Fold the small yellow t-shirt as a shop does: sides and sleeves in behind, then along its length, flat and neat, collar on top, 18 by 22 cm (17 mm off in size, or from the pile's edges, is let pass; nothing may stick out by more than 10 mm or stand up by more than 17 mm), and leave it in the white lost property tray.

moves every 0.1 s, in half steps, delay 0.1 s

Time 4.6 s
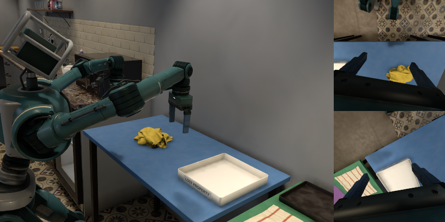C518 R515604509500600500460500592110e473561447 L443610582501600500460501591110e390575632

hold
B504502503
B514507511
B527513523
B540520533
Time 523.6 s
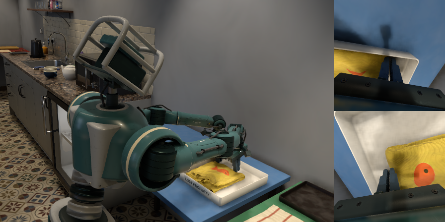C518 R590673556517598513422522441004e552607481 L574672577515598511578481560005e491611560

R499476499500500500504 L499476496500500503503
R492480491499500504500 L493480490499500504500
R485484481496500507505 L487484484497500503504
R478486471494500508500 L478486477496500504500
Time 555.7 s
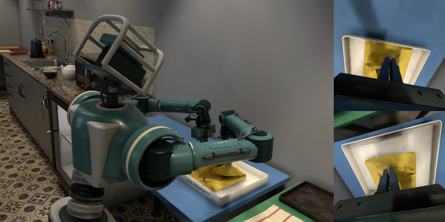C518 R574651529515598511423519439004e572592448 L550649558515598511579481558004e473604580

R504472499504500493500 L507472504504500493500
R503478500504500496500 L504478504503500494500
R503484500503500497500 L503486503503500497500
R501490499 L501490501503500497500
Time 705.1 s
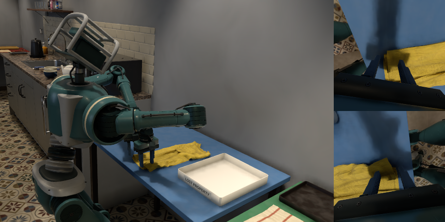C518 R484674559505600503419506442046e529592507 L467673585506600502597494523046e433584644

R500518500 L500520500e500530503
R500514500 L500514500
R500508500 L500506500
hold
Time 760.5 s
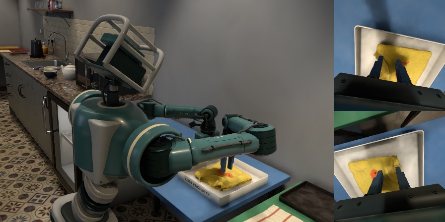C518 R570656523502600501421502439028e573587448 L551654548502600502581498559028e481610576

R520500514499500501496e496500515 L518500516497498503496
R514500511499500501500e496498515 L514500511
R510500507 L510500507
L506500503
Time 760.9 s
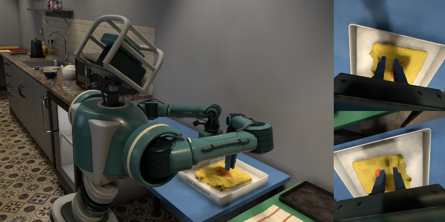C518 R574656526500600500421500439020e572587451 L555654551500600500580500560019e483609574

R501500501500500500500
hold
hold
R501502501 L501504501
R503506503 L504508501
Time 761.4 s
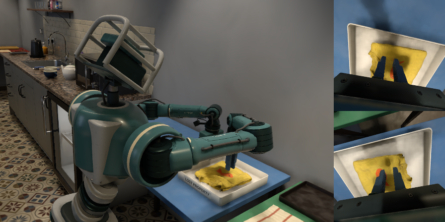C518 R575656526500600500421500439020e572587452 L555654551500600500580500559019e484609573

R503512506499500501500 L507514499499500501500
R503518506 L509516497
R504524507500500503500 L510522499499500501500
R504530507 L511528500499500501500
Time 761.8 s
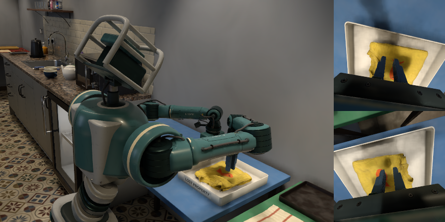C518 R575658527500600499421499439020e572589453 L557656551499600500580501560019e485610572

R504532507499500501500 L511532497499500501500
R503532506497498503500 L509532497499500501500
R504532504 L504532499
R503532503 L504532499499500501500
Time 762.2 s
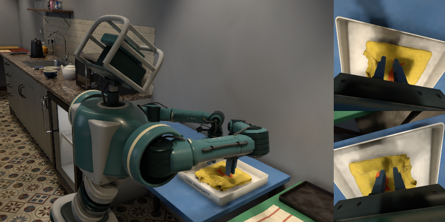C518 R576664528498600498421497439020e571593456 L559662550498600498580502560019e487612569

R500532500 L503532500
R500532500 L500532500
R500528500 L499528501
R500520500 L500522500
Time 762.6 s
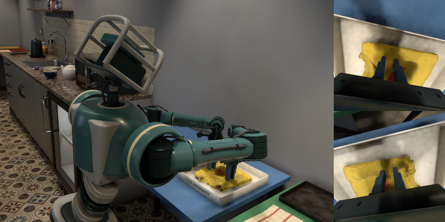C518 R576671528498600498421497439020e571597457 L559669550497600498580503560019e487615568

R500514500 L500514500
R500512500 L500510500
L500506500
hold
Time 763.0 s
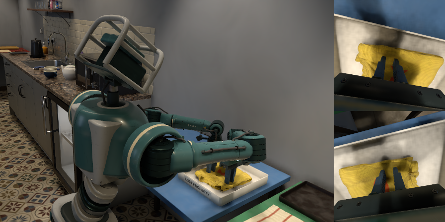C518 R576675528498600498421497439020e571599457 L559673550498600498580503560019e487617567

hold
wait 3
R501500501
hold
hold
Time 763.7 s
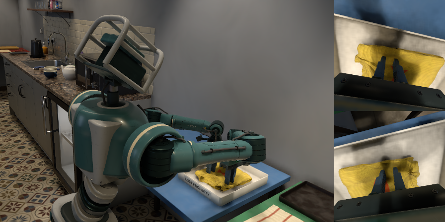C518 R576675529498600498421497439020e571599457 L559673550498600498580503560019e487617567

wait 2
R500502500
R500504500 L500502500
R500504500 L500504500
R500506500 L500506500
R500506500 L500506500
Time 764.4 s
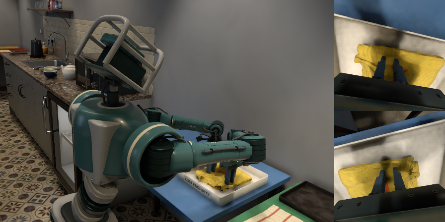C518 R576675529498600498421497439020e571599458 L559673550498600498580503560019e487617567

R500506500 L500506500
R500506500 L500506500
hold
hold
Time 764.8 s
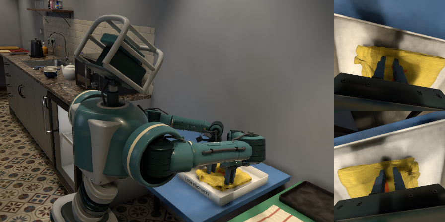C518 R576676529498600498421497439020e571599458 L559674550498600498580503560019e487617567

hold
R500504500499500501508 L500504500500500503508
R499504499 L499504499501500501500
R494504494501500499514 L494504497501500499517
R493504493 L492504494
R490504493500500500510 L492504494501500499510
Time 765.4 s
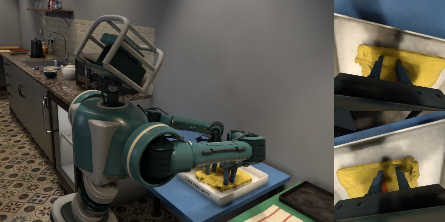C518 R576676528498600498421497439036e571599457 L559674550498600498580503560036e486617567

R490506493 L492504494
R492506491500502500510 L492504494501500501510
R492504491 L490506493
R493504493500500500510 L492504494499500501510
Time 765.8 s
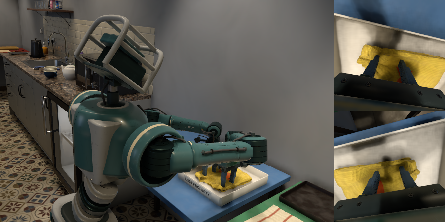C518 R574676527498600499421498439054e571599455 L557674548498600499580502560054e485618569

R492506494 L492504494
R490504493499500501510 L492504494499500501510
R492504491 L490506493
R492504491499500501509 L489506494500500500509
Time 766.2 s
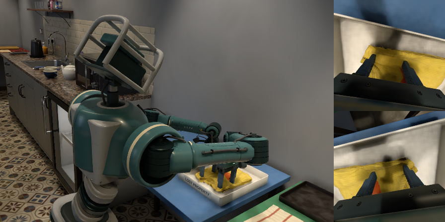C518 R572676526498600499421498439072e572599454 L555674547498600499580502560072e484618570

R490506493 L490504493
R492504491499500501510 L490504493499500501510
R492504491 L490506493
R492504491499500501510 L489506494500498503510
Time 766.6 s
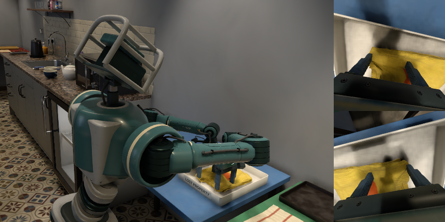C518 R570676524498600499421498439090e572599453 L554674546499600499580501560090e483619571

R490506493 L490506493
R492504491499500501508 L490504493499500501508
R492506491 L489506494
R493504493 L490506496
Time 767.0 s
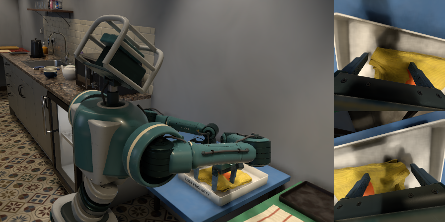C518 R569676523498600499421498439108e573598451 L552674544499600500580501560107e482620572

R492506494 L493506496
hold
hold
hold
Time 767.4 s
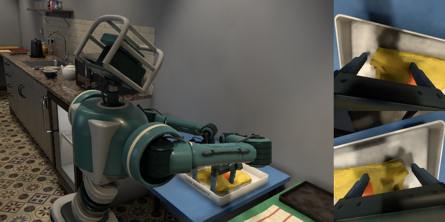C518 R567676522499600499421499439108e573598451 L551674544500600499580501560108e481620572

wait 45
R499500499 L499502499
R499496499 L499496499
R499490499499500501500 L497490500
R499484499 L497482500
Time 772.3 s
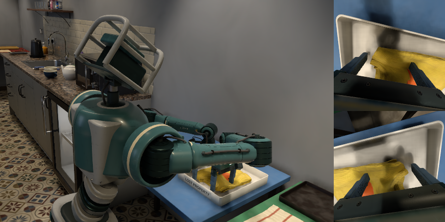C518 R567675522498600499421498439108e573598451 L551674544499600499580501560108e481620572

R500472500 L500472500
R500464500 L501466499
R500460500 L501460499
R501460499500498500492 L500458500500500500492
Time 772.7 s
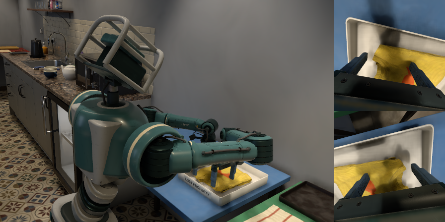C518 R567669522498600499421498439108e573596450 L551668543498600499580502560108e482617573

R501458496501496499500 L497458503501504499500
R500456492501492496486 L493458504503510497484
R499454484501490496500e502466479 L483456505503512497500
R499454476503490494492e503468469 L476456507503512497493
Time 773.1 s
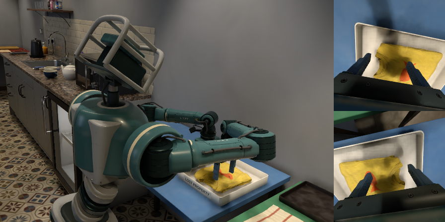C518 R567660521500600500423500436091e574592448 L549659544500600500583500556091e481613574

R498458472503490494500e503474466 L473458507503510497500
R498460469501490496491 L472462502503512497490
R495464472503490497500 L472466502503512497500
R492466472503488497490 L472468500503514497489
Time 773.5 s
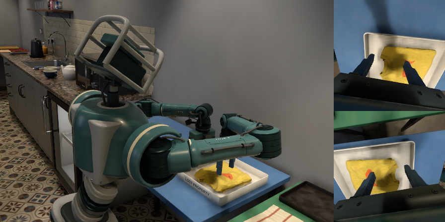C518 R567652515503600502428503430074e574586441 L544650545502600502587497549074e478610579

R489472472500488497500 L472470497501516499500
R489474472500486497491 L469474494501516499491e483478517
R486478472500486497500 L470478493503516500500e481468518
R486480472500488497495 L472480491503514500496e483462517
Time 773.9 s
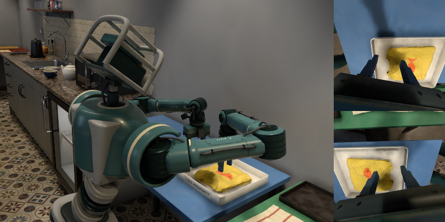C518 R565646509505600503435506424057e574583434 L537644544504600504592494539056e474606583

R488486476501490499500 L476484493501512499500e489470511
R489490483501492499500 L480490494500510500500
R492494489 L487494496500506500500
R496494493500498500500 L492494497500504500500
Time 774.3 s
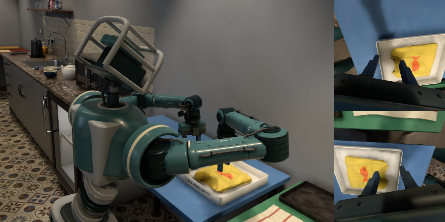C518 R562643504506600505441508420052e574582429 L533642543505600505595494531052e471601585

L494498497
R499500499 L499500499500500500497
hold
hold
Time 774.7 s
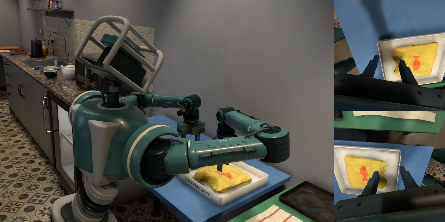C518 R562642504506600505441507420052e574582428 L532641542506600505595493530049e470600586

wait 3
B501498500
B502495500
B503492500
B504491500
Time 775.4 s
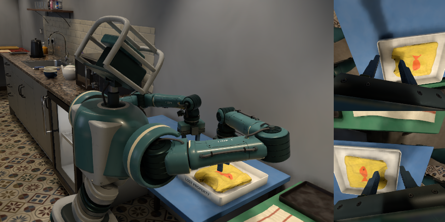C518 R562642503506600505441507420052e575582427 L533641542506600505595493531049e471600585

B504492500
B503494500
hold
hold
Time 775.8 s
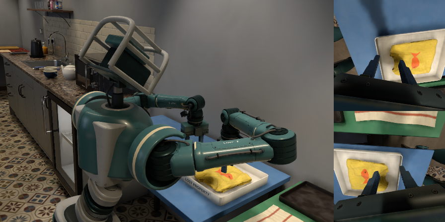C518 R566642502506600505441507420052e578582426 L536641540505600505595493531049e475600583

hold
hold
L500500500
hold
hold
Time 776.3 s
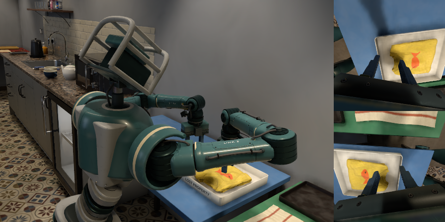C518 R566642501506600505441507420052e578582425 L536641540506600505595493531049e475600583

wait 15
R503500503500500500497 L503500503
R504502507500502500495 L507502504500498500497
R508504514 L511502509
R511504520501502499496 L515504513501496499497
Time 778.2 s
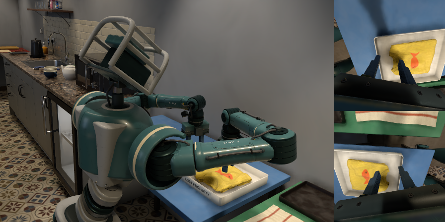C518 R566642502506600505440507420047e578582426 L537641541505600505595493531046e475600583

R514506526501504499500 L521506516501494496500
R517508531501506499495 L527508519501494496495
R522510537500506500500 L531508523500492497500
R525512543501506501495 L535510527500490497494
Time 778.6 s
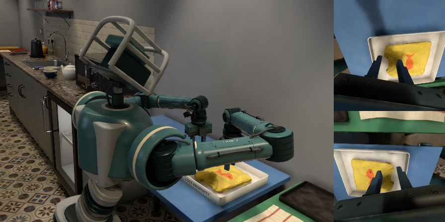C518 R570644508507600505438508422038e578582430 L542642544507600506593491535038e475601583

R525512546503508500500 L539512529501490496500
R528514548503510497493 L542514532503490494494
R529516553503510497500 L543514533503490494500
R530518557501508499495e491504554 L546516536501488496494
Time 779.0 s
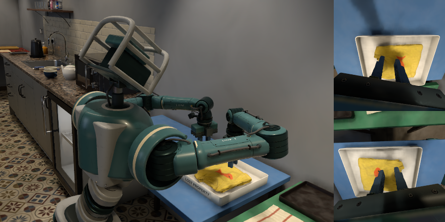C518 R575647518508600506433509426026e578584439 L550645551509599507590488542026e478601581

R530520560503508500500 L548518537501488496500
R530518563503510500495 L550520537501488496495
R529520564503510500500 L550522537501488496500
R527520565500510500495 L550522537501488496495
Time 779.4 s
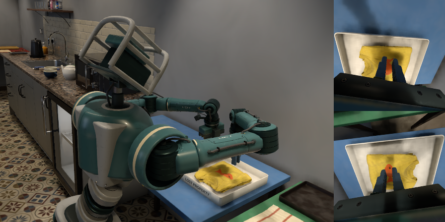C518 R581651530508599506429510431015e576587450 L560649558511599509586486549015e482602578

R527524565500510500500 L552524539501488496500
R527526563501510499497 L550526537500488497497
R529528556503508500500 L546528536500490497500
R530530548503508500500 L543530533501490496500
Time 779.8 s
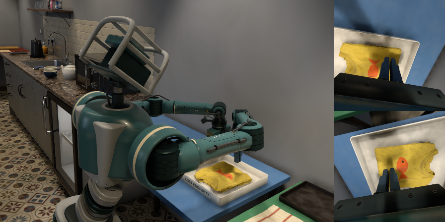C518 R587656543508599506424510436005e570592465 L570654566512599510581485557005e488604572

R532534539501506499500 L539532529501492496500
R531536529501504499500 L534536526
R525542520 L525542520
R520546514 L517546514
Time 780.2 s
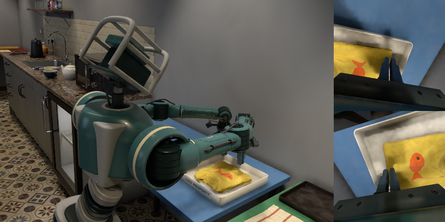C518 R593663551508599506421510439005e563599476 L578661572513599510578483560005e495606564

R511544509 L510542507
R504538504 L503538503
R500532500 L500532500
R500526500 L500526500
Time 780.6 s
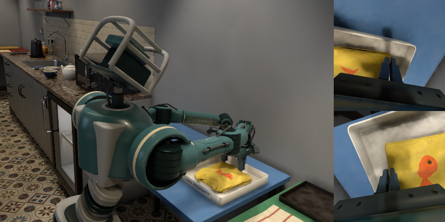C518 R595672552508599507422510439005e557605482 L580670573513599511578483560005e498609558

R500520500 L500518500
R501512501 L500514500
R500506500
R500504500500500500497 L501502499500500500497
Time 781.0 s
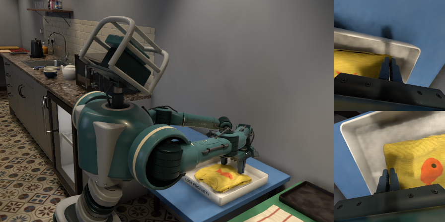C518 R595675552508599507422511439005e556607483 L580674573514598511578483560005e498611557

hold
R500500500500500500507 L500500500500500500507
hold
hold
